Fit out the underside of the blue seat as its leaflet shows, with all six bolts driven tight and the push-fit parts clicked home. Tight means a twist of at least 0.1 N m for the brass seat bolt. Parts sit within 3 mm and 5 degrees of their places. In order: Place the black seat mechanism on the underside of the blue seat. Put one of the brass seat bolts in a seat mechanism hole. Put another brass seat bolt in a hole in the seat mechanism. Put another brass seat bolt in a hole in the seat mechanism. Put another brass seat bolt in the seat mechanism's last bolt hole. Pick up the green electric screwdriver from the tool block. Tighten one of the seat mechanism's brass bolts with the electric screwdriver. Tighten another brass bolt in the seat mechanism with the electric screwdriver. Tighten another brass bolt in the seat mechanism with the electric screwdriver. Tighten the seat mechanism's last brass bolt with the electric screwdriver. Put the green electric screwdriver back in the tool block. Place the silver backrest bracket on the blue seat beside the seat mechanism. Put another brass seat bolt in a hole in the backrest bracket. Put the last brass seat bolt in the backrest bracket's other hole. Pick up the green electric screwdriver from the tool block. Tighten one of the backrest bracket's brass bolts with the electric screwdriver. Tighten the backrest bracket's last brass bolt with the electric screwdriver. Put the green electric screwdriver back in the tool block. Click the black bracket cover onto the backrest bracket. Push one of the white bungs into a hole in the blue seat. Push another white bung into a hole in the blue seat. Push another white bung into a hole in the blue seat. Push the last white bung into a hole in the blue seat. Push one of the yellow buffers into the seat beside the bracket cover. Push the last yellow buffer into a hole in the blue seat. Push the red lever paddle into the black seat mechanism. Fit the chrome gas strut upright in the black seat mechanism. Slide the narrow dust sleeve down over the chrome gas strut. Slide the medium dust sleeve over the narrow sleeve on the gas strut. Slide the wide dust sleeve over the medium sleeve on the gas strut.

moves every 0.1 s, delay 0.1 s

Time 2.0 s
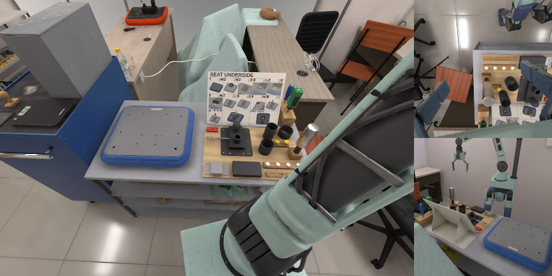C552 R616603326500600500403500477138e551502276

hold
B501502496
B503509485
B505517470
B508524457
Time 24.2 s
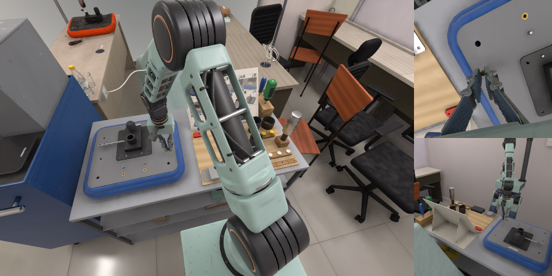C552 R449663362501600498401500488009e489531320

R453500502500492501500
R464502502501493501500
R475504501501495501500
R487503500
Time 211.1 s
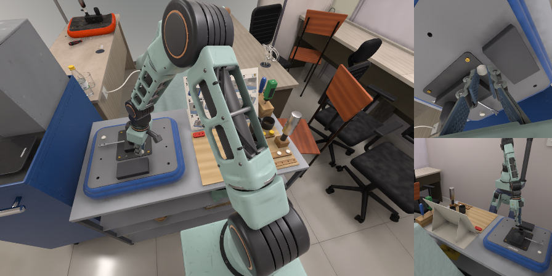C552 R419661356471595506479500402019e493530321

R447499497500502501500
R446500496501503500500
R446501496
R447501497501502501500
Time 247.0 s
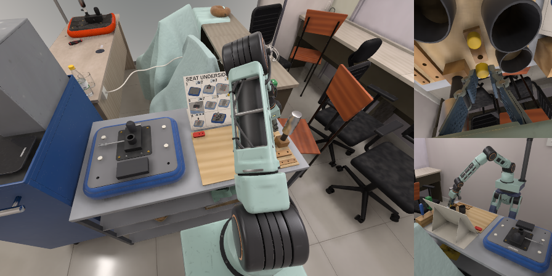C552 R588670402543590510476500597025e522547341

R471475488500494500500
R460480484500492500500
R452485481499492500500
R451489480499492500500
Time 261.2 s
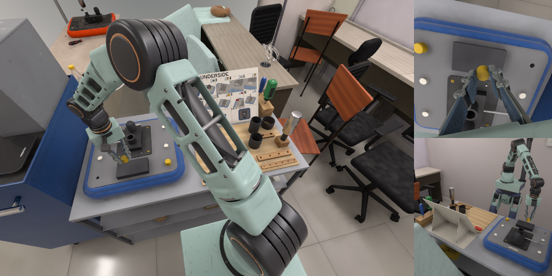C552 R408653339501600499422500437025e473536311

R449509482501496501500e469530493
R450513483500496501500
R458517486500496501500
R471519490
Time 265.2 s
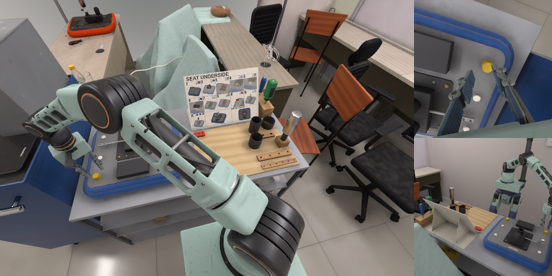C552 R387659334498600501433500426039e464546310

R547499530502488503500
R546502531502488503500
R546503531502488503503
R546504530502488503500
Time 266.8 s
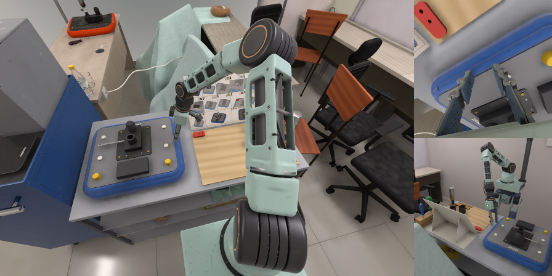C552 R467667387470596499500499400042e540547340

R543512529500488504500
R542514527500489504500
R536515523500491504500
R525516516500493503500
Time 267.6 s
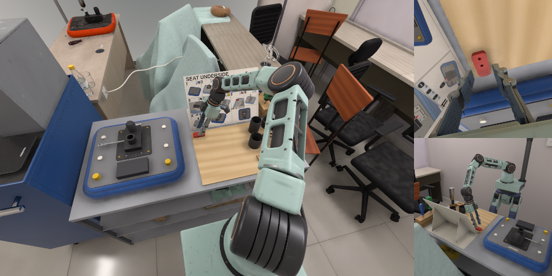C552 R491677403463592491523499403042e556568344

hold
hold
R500508500
R501516501
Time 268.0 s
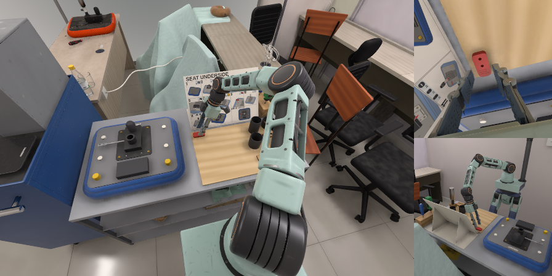C552 R491677403463593491523500403042e556568344

R501517501
R500512500
R500507499
R500502500
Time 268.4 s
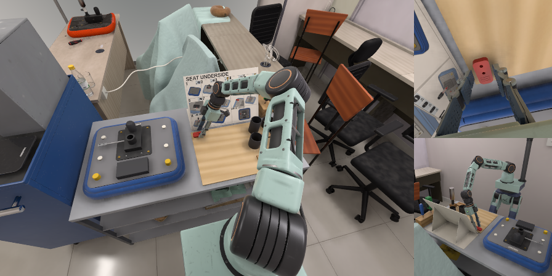C552 R491684403463592491523500403042e555572345

hold
R500500500500500500479
R500500500
hold
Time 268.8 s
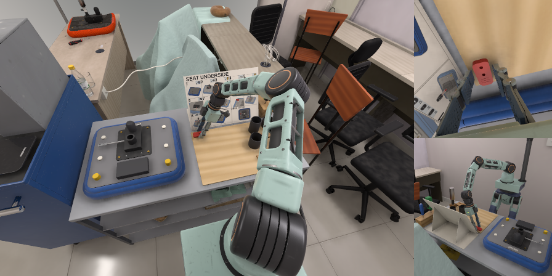C552 R491684403463593491523500403035e555572345

hold
hold
hold
R500499500
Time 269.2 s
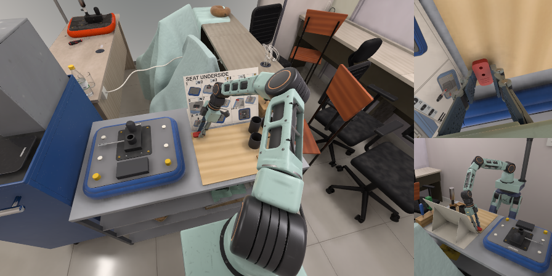C552 R491684403463593491523500403031e555572345

R500492500e503497498
R500485500e504491496
R500480500e503488496
R500480500
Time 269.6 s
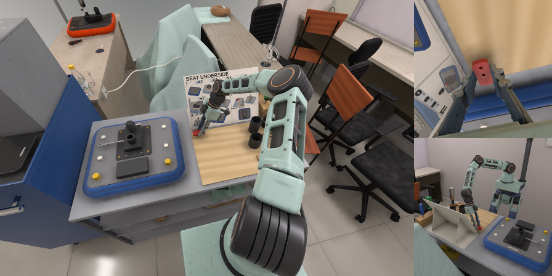C552 R491678403463593492523500403031e556569344

R500488500
R500496500
hold
hold
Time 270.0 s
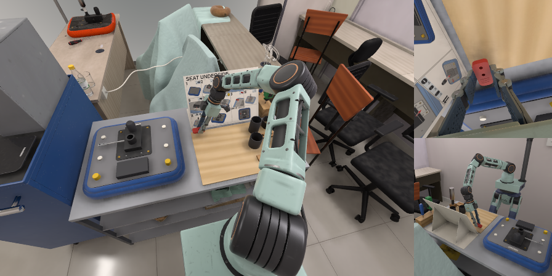C552 R491675403463593491523500403031e557567343

R489493497
R476486494
R463482490
R456482488
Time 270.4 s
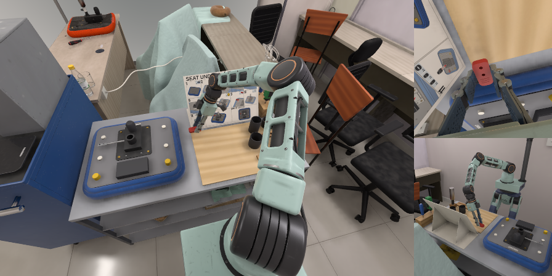C552 R482670401463593491523500403031e552562344

R452481487
R453482486
R452483487
R451483487
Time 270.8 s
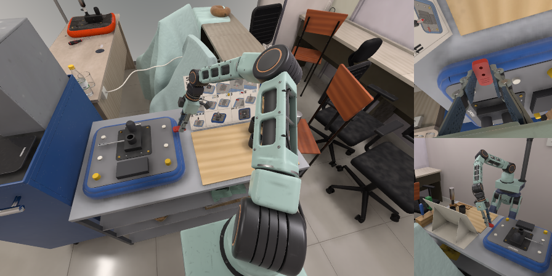C552 R461662395463593491523500403031e540556344

R452483486
R452483487e473494500
R452484487500500501500
R452485487
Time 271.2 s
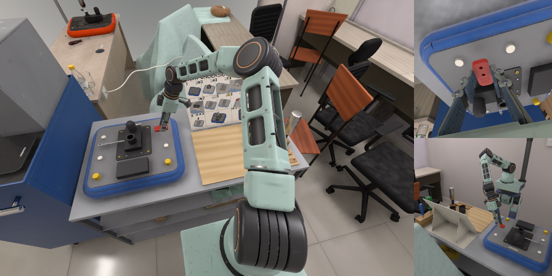C552 R440655389463593491523500403031e528553344

R451484486
R452484487
R451485487
R451487487
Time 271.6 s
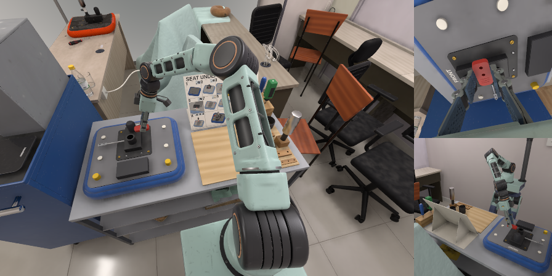C552 R419649383463593491523500403031e513552342

R450489486
R451490486
R449492486
R449496486
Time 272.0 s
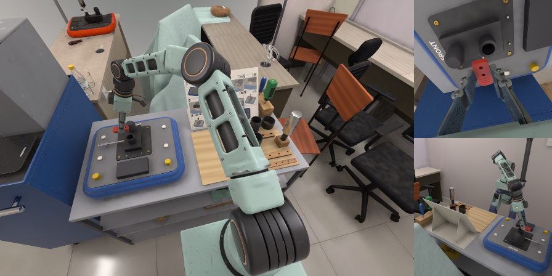C552 R398644377463593490524499403031e495555339

R449503486
R451510487501500501500
R458519489
R469527492
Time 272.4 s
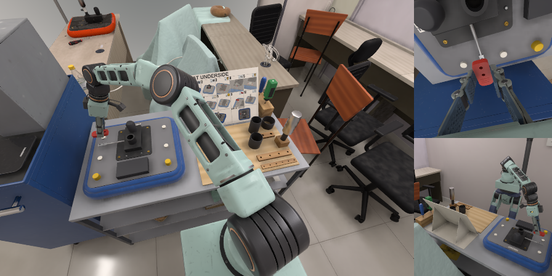C552 R377648371463593490524499403031e477567333

R482528496
R492523499
R498512500
R500504500
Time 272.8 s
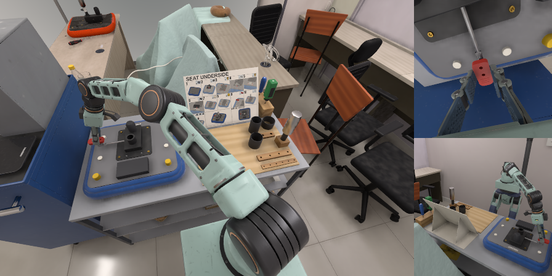C552 R372658370463592491524500403031e472575331

hold
hold
R501507500
R501513500
R500515501
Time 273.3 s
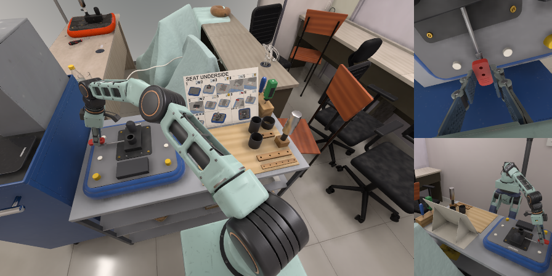C552 R372660370463592491524500403031e472576332

R500511501
R500510500
R500511500
R500516500
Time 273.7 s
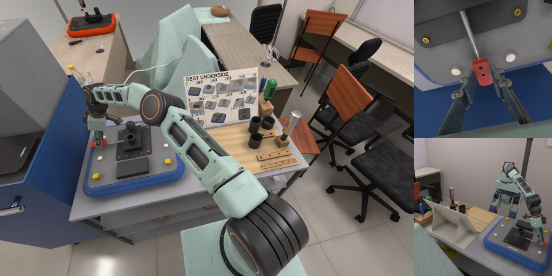C552 R372663370462592491524500403031e471578332

R500519500
R500519500
hold
hold
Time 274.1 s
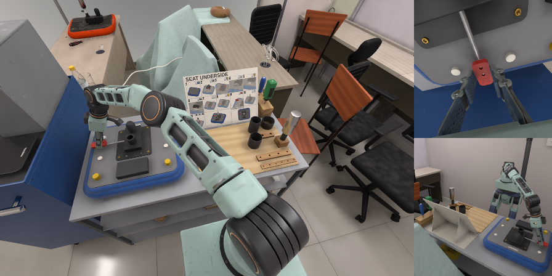C552 R371664371461592491524500403031e471579332

R500513500
R500507500
R500502500e498503500
R500498500e498502500
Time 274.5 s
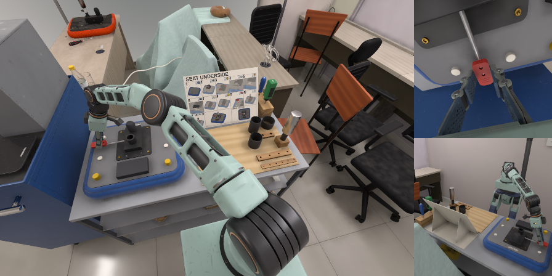C552 R372663370461592491524500403031e472578332

hold
hold
hold
R500498500500500499512
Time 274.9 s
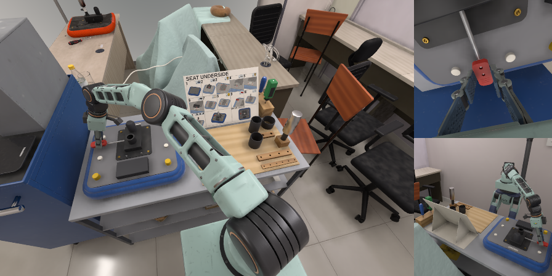C552 R372663370462592491524500403031e472578332

hold
hold
R501500500
R501498500
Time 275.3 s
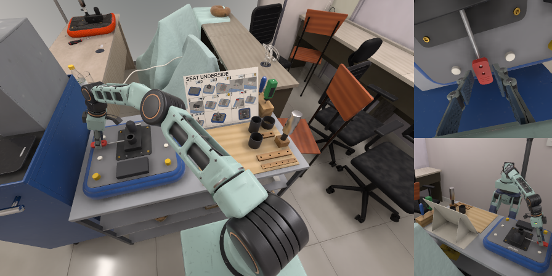C552 R372662370463592491524500403043e472578332

R501486500
R505474501500501500500
R521474502500505500500
R540483503500509500504
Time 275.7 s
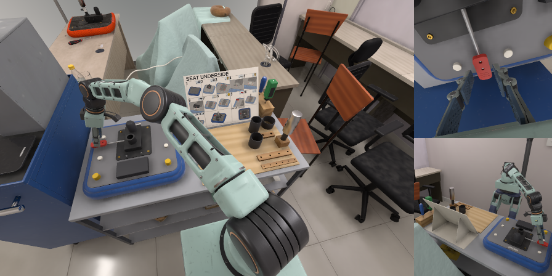C552 R374655370463592492522500402043e477569333

R551489504500511500500
R553491503499512499506
R554492503499513499500
R554492503499512499503
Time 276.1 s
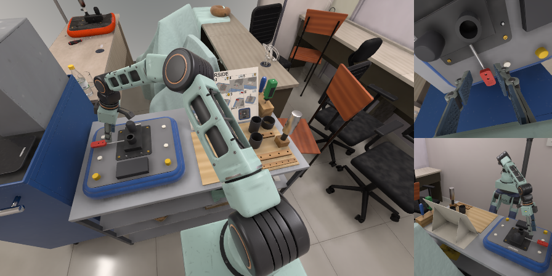C552 R396650372462593499505501400049e497548336

R555492503499512499500
R555492504499512499500e537470492
R554492504499512499503
R553492504499512499505
